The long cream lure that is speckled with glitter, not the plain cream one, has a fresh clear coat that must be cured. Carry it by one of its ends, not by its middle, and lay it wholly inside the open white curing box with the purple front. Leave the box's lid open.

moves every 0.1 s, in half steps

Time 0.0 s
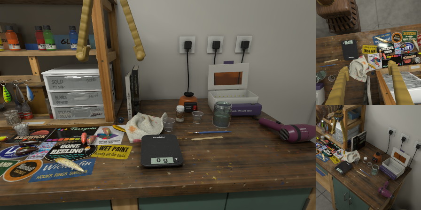C521 R468514376500600500400500494140

R500500500500500500460
R492508494500494500460
R481524485500486500460
R464542474500472500500
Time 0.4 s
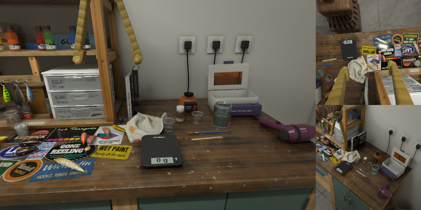C521 R465517374500600500401500486137

R451556465500456500500
R447564460500444500460
R447564460499438502460
R450562462499436502460
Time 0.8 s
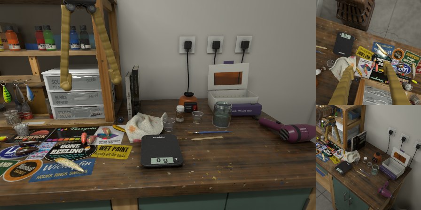C521 R454531365501600500415501447103

R453560466499436502460
R453560466499434502460
R453562466499434502460
R451564465499436502460
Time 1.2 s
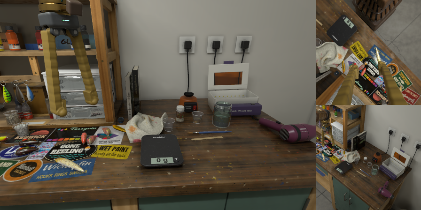C521 R443544358501600500450501413067

R450570462499436502462
R448574461499442502500
R447574463499452502500
R456560467499470502500
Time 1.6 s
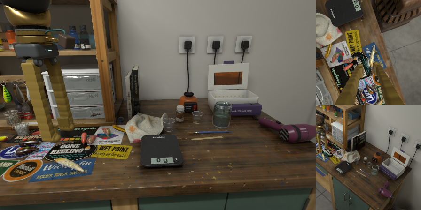C521 R432560350501600500488500401034

R469544477499488502500
R484526487
R494510494
hold
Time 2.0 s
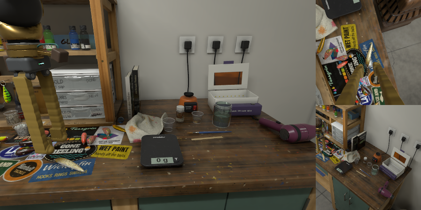C521 R429565347500600500490500400034

hold
R500502500
R500520500
R499538502500502500500
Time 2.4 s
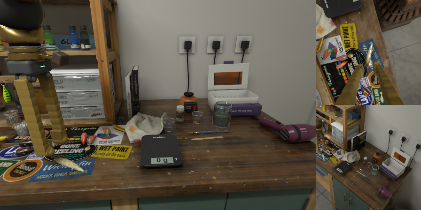C521 R429568347500600500490500401034

R501550503
R502552501
R501540498
R500526500
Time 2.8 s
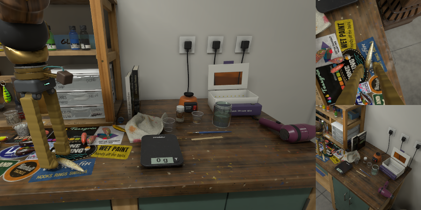C521 R429577347500600500489500401034

R500512500
hold
hold
R500500500
R500500500500500500479
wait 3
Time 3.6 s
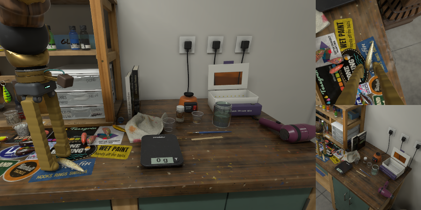C521 R429578348500600500489500401034

hold
hold
hold
hold
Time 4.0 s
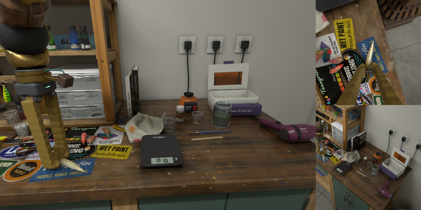C521 R429578348500600500489500401018

R500496500
R500482500
R502464501
R505448503
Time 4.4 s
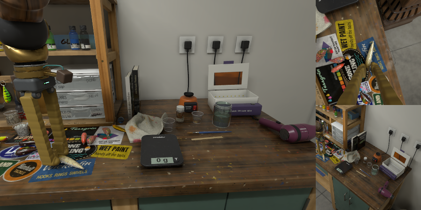C521 R429575348500600500489500401018

R509438505
R512446507
R512464507
R507482504
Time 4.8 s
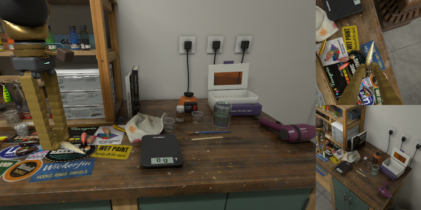C521 R431564349500600500489500401018

hold
hold
R500500500
R504498502
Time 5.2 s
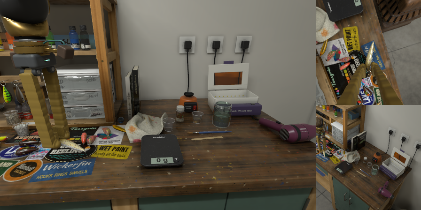C521 R432563349500600500489500401018

R517494511
R533488522
R555480534
R573474546
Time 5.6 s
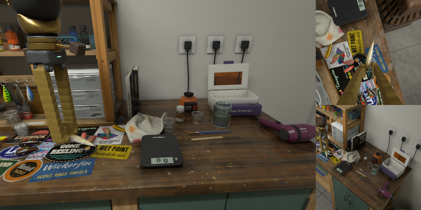C521 R438561353500600499489499401018

R588472556
R596470563
R601470565502500496500
R603472566
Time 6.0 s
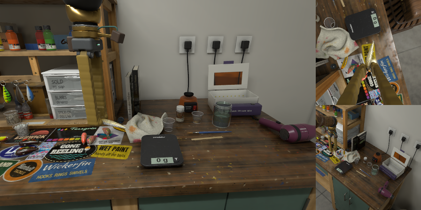C521 R458555366499600499489499401018

R603474566
R601476565503498495500
R603480566
R603482566501500494500
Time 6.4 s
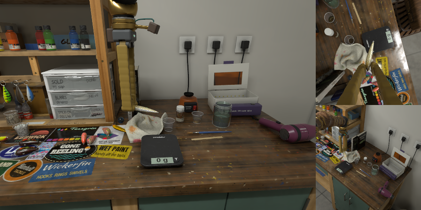C521 R480550380500600500490500400018

R602484568500500496500
R604486569500498496500
R604488569
R605490567501498494500
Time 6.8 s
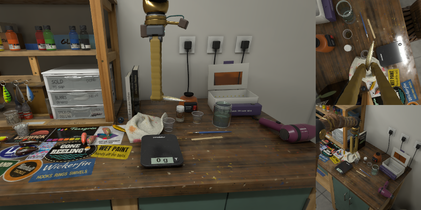C521 R502546395501600499491499400018

R605492567
R604494569
R604496569503498495500
R605498567
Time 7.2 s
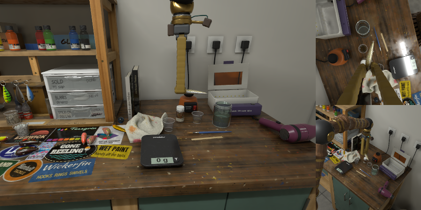C521 R525545410502600499492499400018

R605498567
R605502567500500496500
R605502567
R604504565
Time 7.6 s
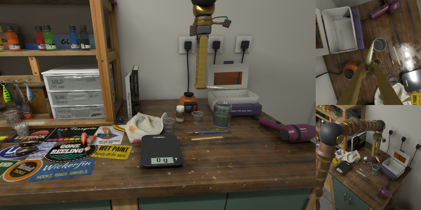C521 R547545424504600498492499400018

R605506563
R604510560
R594512553
R579514542
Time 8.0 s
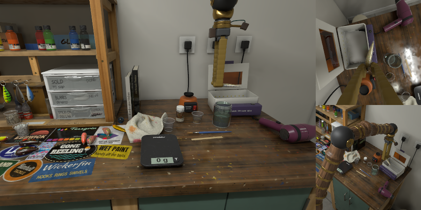C521 R569547436504600498492499400018

R558512531502498496500
R540512519
R520504509
R505500503
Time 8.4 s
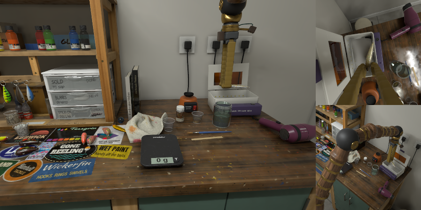C521 R579549441505600499493499400018

hold
hold
hold
hold
R502512510
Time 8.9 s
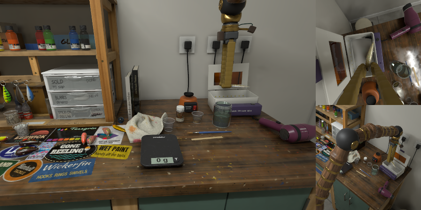C521 R579549441505600499493500400018

R504530522
R506554526
R507570524
R506578514
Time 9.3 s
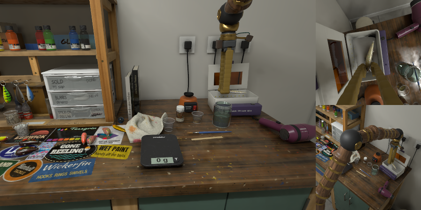C521 R580559446505600499493499400018

R504576505
R504560500
R503542499
R503528499
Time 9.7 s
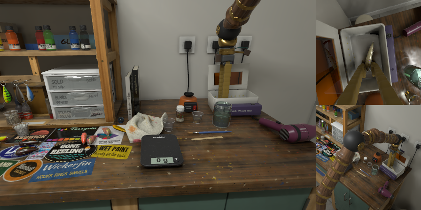C521 R581573447505600499493499400018

R501520498
R500510500
R500502500
hold
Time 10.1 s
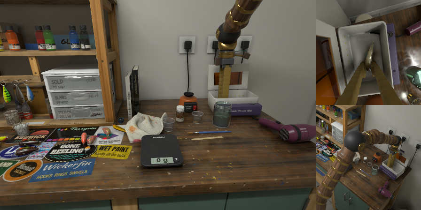C521 R581576447505600499493500400018

hold
R500500500501500498519
hold
hold
hold
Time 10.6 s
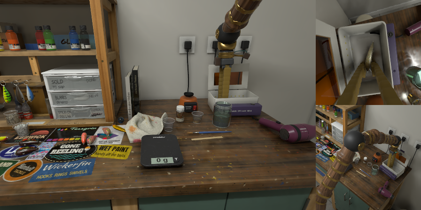C521 R581576447506600500493500400022

hold
hold
R500496500
R500482500
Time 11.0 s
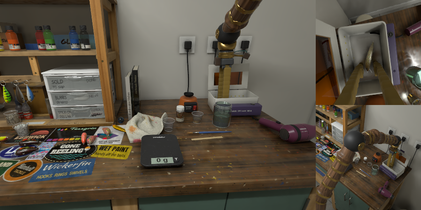C521 R581576447506600500493500400037

R498464499
R496442500
R496424500
R494404499
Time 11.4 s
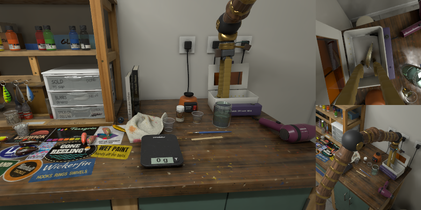C521 R580564447506600500493500400037

R492394494
R493396476
R493406458
R493426444
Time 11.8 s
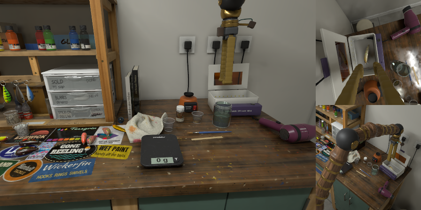C521 R579543442506600500493500400037

R493450442
R495470450
R496482464
R499492481
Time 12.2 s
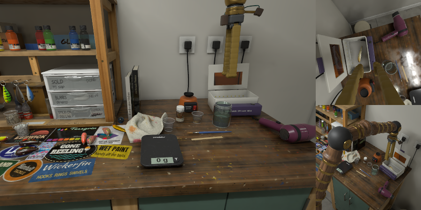C521 R577535431506600500493501400037

hold
hold
hold
hold
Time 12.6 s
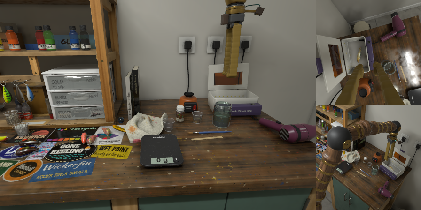C521 R577535431506600500493500400037

hold
hold
hold
hold
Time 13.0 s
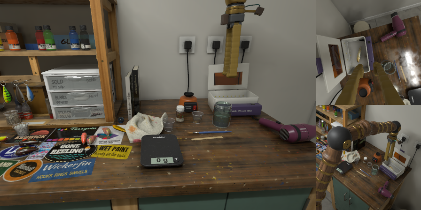C521 R577535431506600500493500400037

hold
hold
hold
hold
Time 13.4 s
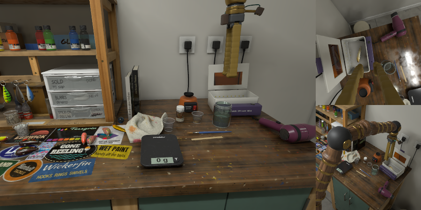C521 R577535431506600500493500400037

done
